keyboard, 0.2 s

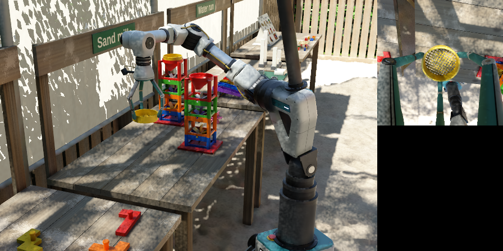R -176 623 1854, 0 100 -1, 69 1 73, 97, tips 0 -53 199, 48 28 199, -48 28 199. Base. Camera 903, 0 34 94, 100 0 0

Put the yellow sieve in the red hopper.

> d24 r19 w35 q3 x15
